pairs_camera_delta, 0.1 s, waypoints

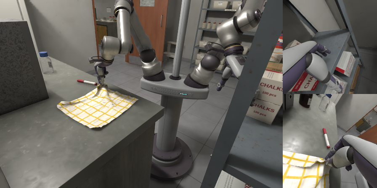R -220 -65 871, -3 88 48, -55 -41 73, 0, tips 17 43 138, 23 56 138, 5 35 93, -11 28 71. L 337 6 601, -3 88 48, -23 -47 85, 106, tips 17 12 136, 28 -115 137, 5 -116 138, -18 -116 134. Camera 1272, 3 -88 -48

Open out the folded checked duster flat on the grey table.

R: position x=+8 y=+16 z=+17 rotation rx=+0.0 ry=+0.9 rz=+0.5 thumb thumb_x=+1 thumb_y=+19 thumb_z=-7 index index_x=-2 index_y=-18 index_z=-8 middle middle_x=+0 middle_y=-2 middle_z=-5 ring ring_x=+0 ring_y=+0 ring_z=+0 | L: position x=+0 y=+0 z=+0
